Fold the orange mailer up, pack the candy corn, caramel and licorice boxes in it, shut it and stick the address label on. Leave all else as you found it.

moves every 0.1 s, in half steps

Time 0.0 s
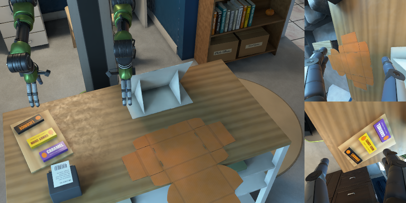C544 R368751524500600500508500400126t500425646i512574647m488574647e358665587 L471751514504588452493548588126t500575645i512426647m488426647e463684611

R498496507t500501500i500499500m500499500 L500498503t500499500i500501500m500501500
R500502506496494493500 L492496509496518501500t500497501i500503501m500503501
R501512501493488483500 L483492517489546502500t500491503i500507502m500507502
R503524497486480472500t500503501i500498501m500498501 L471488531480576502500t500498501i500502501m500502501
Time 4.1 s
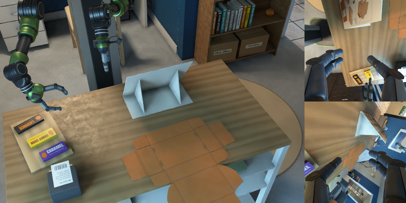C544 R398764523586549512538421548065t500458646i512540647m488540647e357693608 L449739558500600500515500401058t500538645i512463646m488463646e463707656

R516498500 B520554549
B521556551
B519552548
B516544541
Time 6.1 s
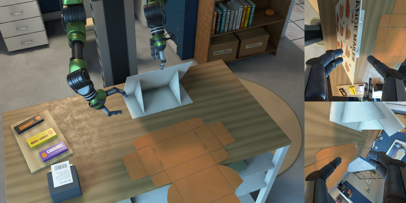C544 R462764519582550528529421554065t500458646i512540647m488540647e408693593 L506739563500600500534500406058t500538645i512463646m488463646e503707662

L503540513t500494500i500504500m500504500
L503558519t500497500i500503500m500503500
L503562519500498500500t500492500i500508500m500508500
L502560514t500489500i500512500m500512500
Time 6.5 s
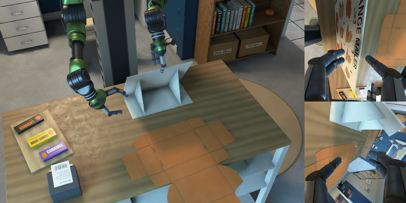C544 R462764519582550528529421554065t500458646i512540647m488540647e408694593 L506748565500600500534501406046t500532645i512469647m488469647e503708666

L502552509t500497500i500502500m500502500
L501536504t500491498i500507499m500507499
Lt500498500i500502500m500502500
Lt500492498i500507499m500507499
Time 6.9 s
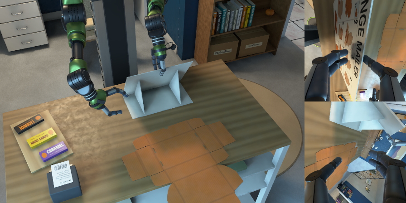C544 R462764519582550528529421554065t500458646i512540647m488540647e408693593 L506754565500600500535501406032t500524645i512475646m488475646e503708668

Lt500499501i500502500m500502500
Lt500497501i500504500m500504500
Li500504501m500504501
Lt500496501
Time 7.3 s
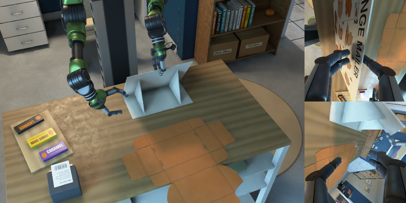C544 R462764519582550528529421554065t500458646i512540647m488540647e408694593 L506754565500600500535500406024t500521645i512480647m488480647e503708668

Lt500495500i500504500m500504500
Lt500495500i500505500m500505500
Lt500494500i500505500m500505500
Lt500495500i500505500m500505500
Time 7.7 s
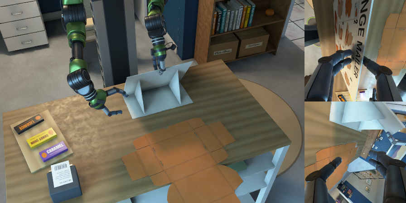C544 R462764519582550528529421554065t500458646i512540647m488540647e408693593 L506754565500600500535500406012t500514646i512485647m488485647e503708668

Lt500495500i500505500m500505500
Lt500495500i500505500m500505500
Lt500495500i500505500m500505500
Lt500500499i500506500m500506500
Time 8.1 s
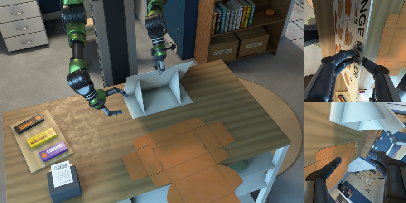C544 R462764519582550528529421554065t500458646i512540647m488540647e408693593 L506754565500600500535500406004t500510646i512490647m488490647e503708668

Lt500495498i500503499m500503499
Lt500487494i500509496m500508496
Lt500479489i500513493m500513493
Lt500478488i500515492m500515492
Lm500515493
Li500516493
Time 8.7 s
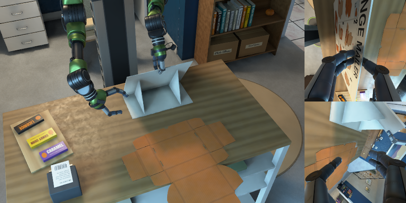C544 R462764519582550528529421554065t500458646i512540647m488540647e408694593 L506754565499600501535501406000t500509645i512491646m488491646e503708668

L501498501
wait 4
L501498501
hold
hold
L529492517497488500500
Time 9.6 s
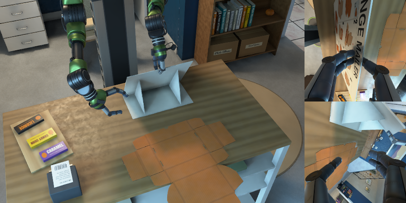C544 R462764519582550528529421554065t500458646i512540647m488540647e408693593 L506754565499600501535501406000t500508645i512491646m488491646e503708667

L556484533497476500500
L586486552499464499500
L600492559499458499500t500481490i500516492m500515493
L609498563499454499500
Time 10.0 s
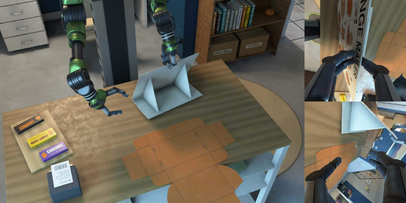C544 R462764519582550528529421554065t500458646i512540647m488540647e408694593 L520752573499600500553500415000t500508645i512491646m488491646e504709673

L611500562499452499500
L612500561499452499500
L611498559500452500500
L613498558501450499500
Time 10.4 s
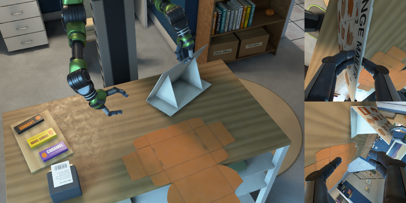C544 R462764519582550528529421554065t500458646i512540647m488540647e408693593 L539752583499600500575501434000t500508645i512492646m488491646e505709678

L613498555501450499500
L616498552500450497500
L617498551500450497500
L617498548500450497500
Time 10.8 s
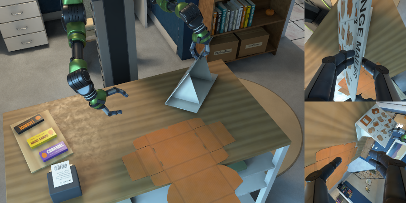C544 R462764519582550528529421554065t500458646i512540647m488540647e408693593 L559752592499600500591501459000t500508645i512491646m488491646e506709677

L616498547500448497500
L618498545500448497500
L619498541500448497500
L619498539500448497500
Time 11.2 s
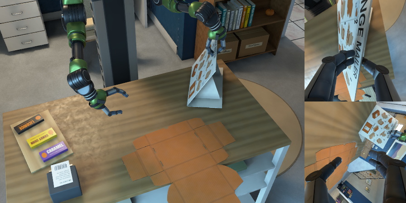C544 R462764519582550528529421554065t500458646i512540647m488540647e408693593 L579752599499600500599501488000t500508645i512491646m488491646e511708672

L621498537500448497500
L623496533500446497500
L620496530500446497500
L610496525501450499500
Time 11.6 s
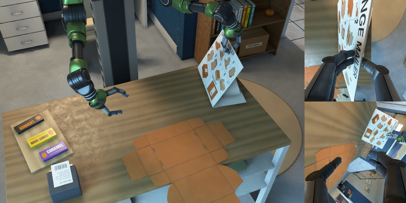C544 R462764519582550528529421554065t500458646i512540647m488540647e408694593 L600752604499600499598501519000t500508645i512491646m488491646e521706664

L594498519501458499500
L562504512501472499500
L531512508500486497500t500486493i500512495m500512495
Lt500495498i500504498m500504498
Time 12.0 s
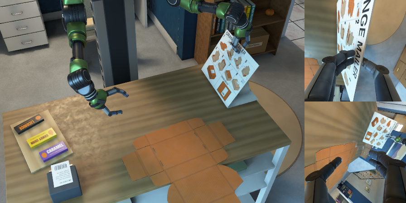C544 R463764519582550528529421554065t500458646i512540647m488540647e408694594 L610754606499600499594501534000t500509645i512492646m488491646e530702659

Lt500501500i500499500m500499500
Lt500501500i500497500m500498500
Lt500502499i500496500m500497500
L496502501t500503499i500495500m500496500
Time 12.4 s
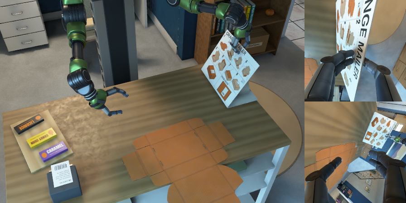C544 R463764519582550528529421554065t500458646i512540647m488540647e408694594 L610754606500600500594500534006t500512645i512489646m488489646e530702659

Lt500508500i500493501m500492501
Lt500509501
Lt500508500
Lt500505500i500498500m500498500
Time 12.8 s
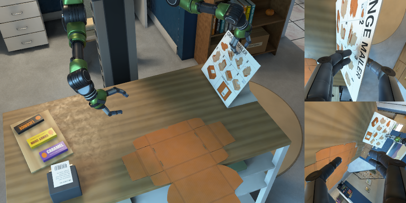C544 R463764519582550528529421554065t500458646i512540647m488540647e408694594 L610754606500600500594500534022t500522645i512483647m488482647e530703659

Lt500502500
Lt500498500i500499500
Lt500497500
hold
Lt500498500
L499498501
hold
Lt500499500
hold
L496498501t500499500
hold
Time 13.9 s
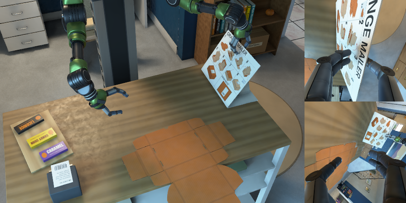C544 R463764519582550528529421554065t500458646i512540647m488540647e408694594 L610754606500600500594500534021t500520646i512482647m488481647e530703659

Lt500499500
hold
Lt500499500
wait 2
R502482493 L499484501t500502500i500497500m500497500
R507464483 L499464501t500504500i500496500m500496500
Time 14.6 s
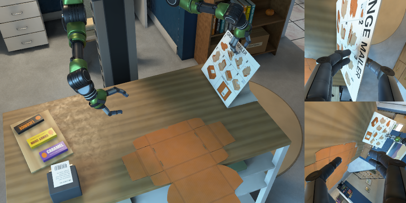C544 R463763518582550528529421554065t500458646i512540647m488540647e408693593 L610753606500600500594500534023t500521646i512481647m488480647e529703659

R512446474 L499432501t500507500i500494500m500495500
R513438472 L495412497499500501500i500497500m500497500
R515434471 L477416467491504511500t500506499i500495500m500496500
R513434470 L454436436483506523500i500496500m500496500
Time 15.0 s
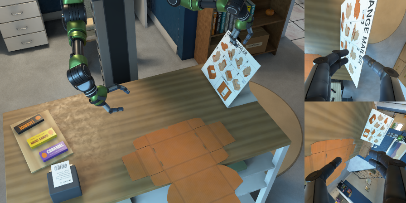C544 R465753513582550528529421554065t500458646i512540647m488540647e409691591 L608741603497600497594504533036t500528645i512475647m488475647e531702657

R515434468 L435452403477510534500t500503500i500495500m500495500
R515434468 L423458386472512541500t500503500i500495500m500495500
R516434467 L418458377467514545500t500503500i500495500m500495500
R515434468 L417458376465514545500t500503500i500496500m500496500
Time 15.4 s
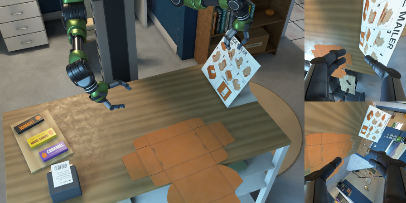C544 R468742507582550528529421554065t500458646i512540647m488540647e411688586 L595734583474595482592530524045t500532645i512469647m488470647e535698651

R515432468500498500500 L417458376465512545500t500504500i500496500m500496500
R513432470 L416458374465512545500t500504500i500496500m500496500
R515432468 L416458374466512546500t500505500i500495500m500495500
R515434468 L414458373466514546500
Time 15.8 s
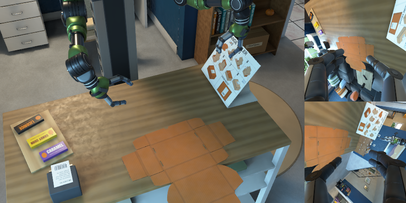C544 R471731501582550529529421555065t500458646i512540647m488540647e413683581 L580727561449580468582556509055t500537645i512465647m488465647e538693643

R515434468 L414458373465514545500t500504500i500495500m500495500
R513434470 L417460376466512543500t500504500
R513438472 L423464386469510541500t500504500i500496500m500496500
R510448478 L435468403472508535500
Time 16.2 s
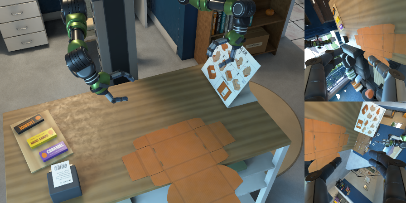C544 R473721496582550529529421555065t500458646i512540647m488540647e414677575 L566720540429558460566574491064t500541645i512460647m488460647e541686634

R507466486 L456478438482504524500
L478488469489502512500
R500492503
hold
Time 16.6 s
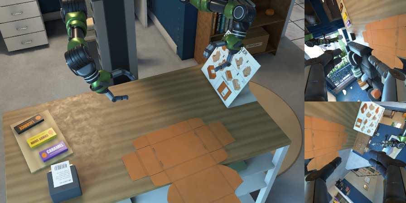C544 R474718494582550529529421555065t500458646i512540647m488540647e415674573 L562718534424550458560579485065t500542645i512459647m488459647e542683630

hold
hold
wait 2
R497500500
hold
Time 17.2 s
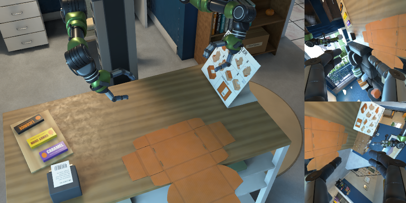C544 R474718494582550529529421555065t500458646i512540647m488540647e415674573 L562718534424550458560579485065t500542645i512459647m488459647e542683630

hold
hold
hold
R498502504 L497502503
R498508504e502506496 L497508503e502506496
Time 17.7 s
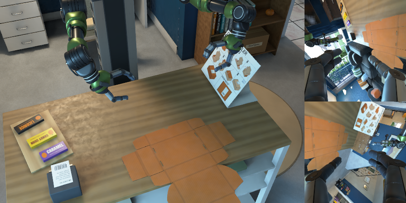C544 R474718494582550529529421555065t500458646i512540647m488540647e415674573 L562718534424550458560578485065t500542645i512459647m488459647e542683630

R498518504e502516496 L497518503e502518496
R498528504e502526496 L498528504e502528496
R499538501e503534495 L500538503e503536495
R499548501e503542495 L499548501e503544495
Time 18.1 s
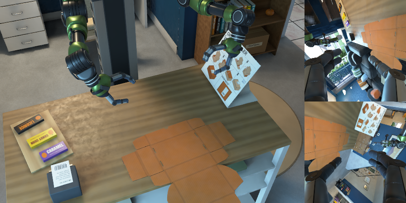C544 R474724494582550529529421555065t500458646i512540647m488540647e415678573 L562724534424550458560578485065t500542645i512459647m488459647e542688630

R500556503e503548495 L499556501e503550495
R498562504e502550496 L499562501e502552496
R498564504e502548496 L497564503e502552496
R498560504e502548496 L498560504e502550496
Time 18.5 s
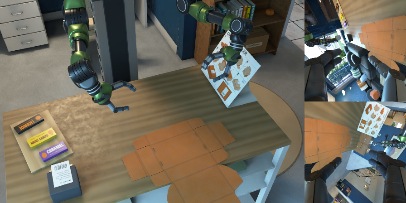C544 R474734494582550529529421554065t500458646i512540647m488540647e415688573 L562734534424550458560579485065t500542645i512459647m488459647e542697630

R497556503e502546493 L498558504e502550496
R499554501e502546493 L500554503e502550496
R499554501e502548493 L499554501e502550496
R500554503e502550496 L499554501e502550496
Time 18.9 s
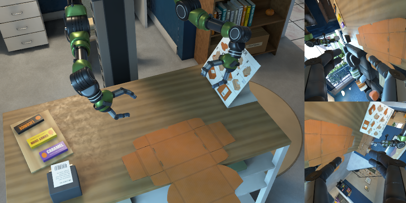C544 R474744494582550529529421555065t500458646i512540647m488540647e415697573 L562744534424550458560579485065t500542645i512459647m488459647e542707630

R498552504e502550496 L499552501e502550496
R498552504e502550496 L497552503e502550496
R498554504e502548496 L497554503e502550496
R498552504e502548496 L498552504e502550496
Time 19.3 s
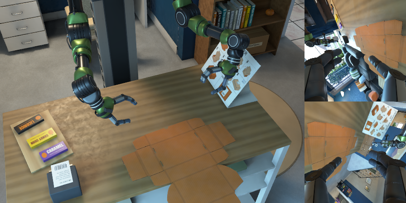C544 R474754494582550529529421555065t500458646i512540647m488540647e415707573 L562753534424550458560579485065t500542645i512459647m488459647e542716630

R500550503e502546496 L500550503e502548496
R499552501e502546496 L500552503e502548496
R499550501e500546494 L499552501e503548495
R497554503e502548496 L499554501e502550496
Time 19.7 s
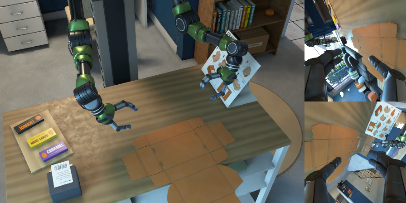C544 R474763494582550529529421555065t500458646i512540647m488540647e415716573 L562763534424550458560579485065t500542645i512459647m488459647e542725630

R498554504e502548496 L499554501e502550496
R498552504e502548496 L499552501e502550496
R500552503e502548496 L497552503e502550496
R500550503e502548496 L497550503e502550496
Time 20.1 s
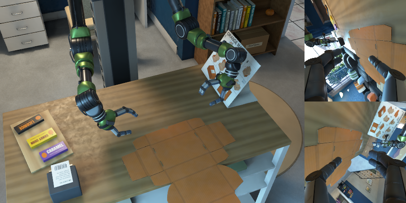C544 R474772494582550529529421555065t500458646i512540647m488540647e415725573 L562772534424550458560578485065t500542645i512459647m488459647e542735630

R499552501e502548496 L498552504e502550496
R499552501e502548496 L500554503e502550496
R499554501e502548496 L500554503e502550496
R498554504e502550496 L499552501e502550496
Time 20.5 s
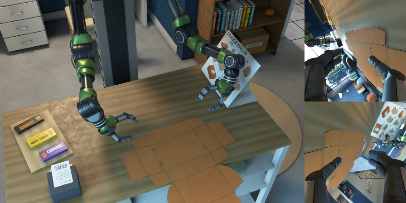C544 R474781494582550529529421555065t500458646i512540647m488540647e415734573 L562781534424550458560579485065t500542645i512459647m488459647e542744630

R498552504e502550496 L499550501e502550496
R498552504e502550496 L499552501e502550496
R499550501e502548496 L499552501e502550496
R499550501e502548496 L499550501e502550496
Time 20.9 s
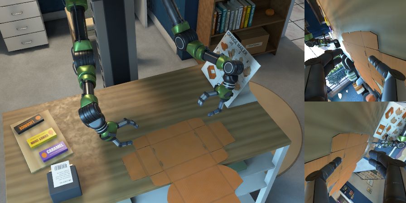C544 R474790494582550529529421555065t500458646i512540647m488540647e415744573 L562790534424550458560578485065t500542645i512459647m488459647e542753630

R499544501e502550496 L499544501e502550496
R500536503e502546496 L499536501e502546496
R500528503e502534496 L500528503e502534496
R500518503 L500518503
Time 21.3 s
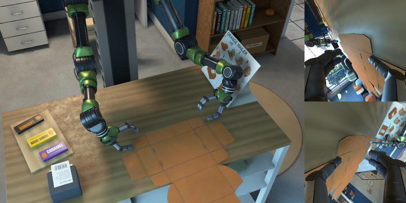C544 R474797494582550529529421555065t500458646i512540647m488540647e415752573 L562797534425550458560578485065t500542645i512459647m488459647e542762630

hold
L497502503
hold
hold
hold
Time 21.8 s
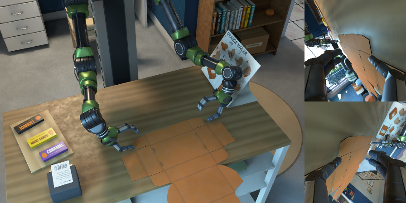C544 R474797494582550529529421555065t500458646i512540647m488540647e415753573 L562797534424550458560578485065t500542645i512459647m488459647e542763630

R495510512497500500500 L490512509
R493522522 L479524516
R498524525 L475524514
R507516520 L476514506
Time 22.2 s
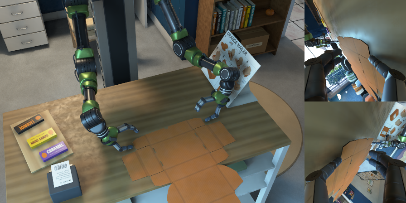C544 R474800497582550528529422555065t500458646i512540647m488540647e415757576 L559801536424550458560578485065t500542645i512459647m488459647e540765632

R513506515 L479506497
R515504511 L482504495
R514502509 L486502496
Rt500498500 L489502499t500502501
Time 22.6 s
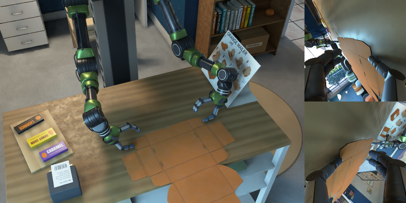C544 R475801498582551528529422556064t500459645i512540647m488540647e415758577 L557801535425550457561578485064t500541645i512459647m488459647e539766632

R501502513t500497500 L484502503
R490502519 L477502510t500502501
R471504536501500499500 L462504523
R454504551 L447504536500504503500
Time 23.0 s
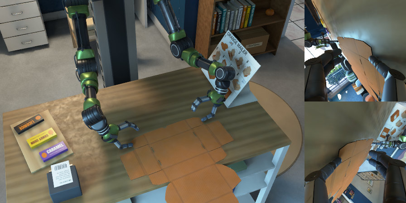C544 R473801501582551527530423556065t500458645i512540647m488540647e414761579 L554801537426551457561578485065t500542646i512459647m488459647e537768634

R444504560503502497500 L436504546
R441504563503502497500 L433504548501506504500
R439504564504502499500t500499501 L432504550501506504500
R441504563504502499500 L435506550501506504500
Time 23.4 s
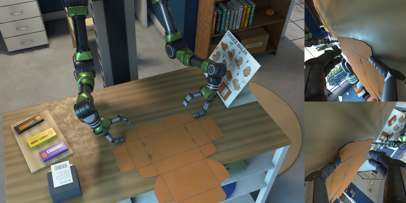C544 R462800511582551525531423555066t500458645i512541647m488541647e409770590 L544800545425551458561577484066t500543646i512459647m488459647e530775641

R439504564 L435506550501506504500
R439504564503502497500 L433506548501506504500
R439504564 L433504548501506504500
R441504563503502497500 L433504548501506504500
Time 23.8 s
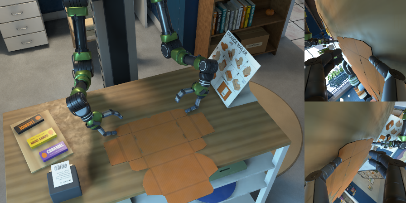C544 R452800520583551523532423555066t500458646i512541647m488541647e404777600 L535800553424551460561577483066t500543646i512459647m488459647e524780649

R441504563 L432504550501506504500
R441504563504502499500 L432506550501506504500
R441504563 L435506550501506504500
R444504560 L438506547t500499500
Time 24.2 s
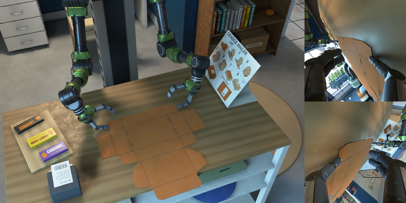C544 R441800530583551522533423554066t500458646i512540647m488541647e400782609 L525801561423551461561577482066t500542646i512459647m488459647e518784657

R462504544503500497500 L453504534
R481504527 L471504518501504504500
hold
hold
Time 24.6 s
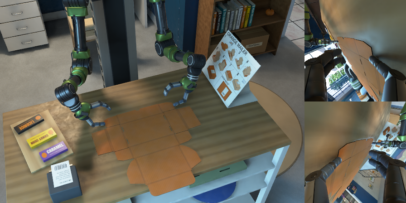C544 R437800534584551521533423554066t500457646i512540647m488541647e399784614 L521801564423551462560578481066t500542645i512459647m488459647e515786661

hold
R493500498 L504500504
R486496491 L514494507
R481484490501498499500 L519484510
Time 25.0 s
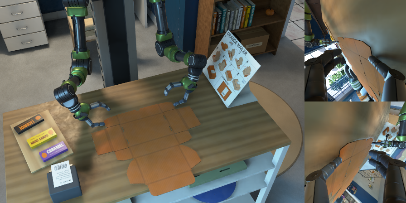C544 R436800533584550522533422553066t500458646i512540647m488541647e399783613 L522800565422550463559578481065t500542646i512459647m488459647e515786661

R489474496t500499500 L519474510
R523476514 L511478509500500500500
R563486529t500501500 L507486507
R594496540 L505496506
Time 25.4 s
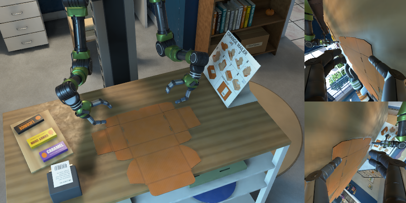C544 R441797535584550522533422553066t500458646i512540647m488541647e399783613 L524797566422550463559578481065t500542646i512459647m488459647e517785660

R604500542 L505500506
R607500542
R599500543 L502502506
R570498531
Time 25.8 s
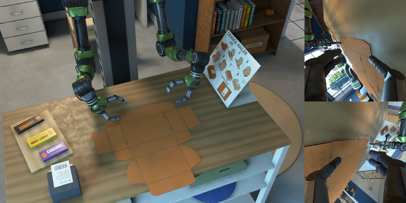C544 R459797542583550523533422554065t500458646i512540647m488541647e404785618 L525798566422550463559579481065t500542646i512459647m488459647e517785660

hold
hold
hold
hold
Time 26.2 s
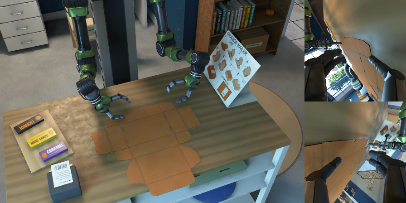C544 R461797543584550523532422553065t500458646i512540647m488541647e405785619 L525798566422550463559579481065t500542646i512459647m488459647e517785660

R499514501 L492510499
R499526501 L483520496500498500500
R499532501 L478522496
R499528501 L476514494
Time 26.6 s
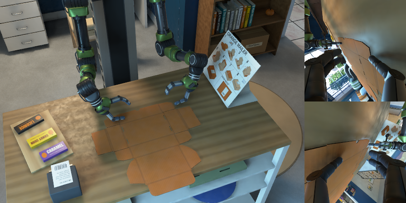C544 R461801542584550522532422554062t500462646i512540647m488541647e404785620 L522800566422550463559579482065t500542646i512459647m488459647e516786661

R500520503 L479506494
R501516504t500494500 L483502496
Rt500491500 L487502498t500501500
Rt500489500 L486502496
